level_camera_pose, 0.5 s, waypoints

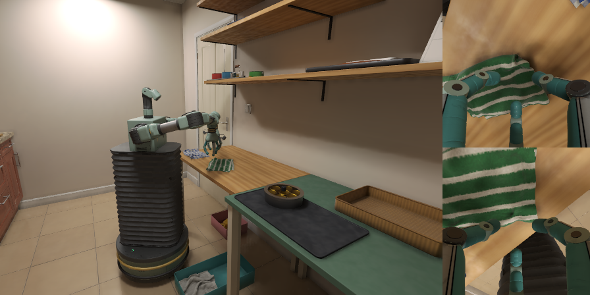R -62 427 1579, 1 100 0, -71 1 -71, 51, tips 0 -33 147, 29 17 146, -29 17 146. L -52 427 1736, 0 100 -1, -7 1 100, 50, tips 0 33 147, 28 -17 147, -29 -17 147. Base. Camera 546, 0 24 97, 100 -1 0
R484607645501600500429501429051t500500500i500500500m500500500 L487607684500600499493501600050t500500500i500500500m500500500 B500500500

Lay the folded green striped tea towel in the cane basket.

R484611644500600500410500456050 L487611683500600500555500584050t500500501i501500500
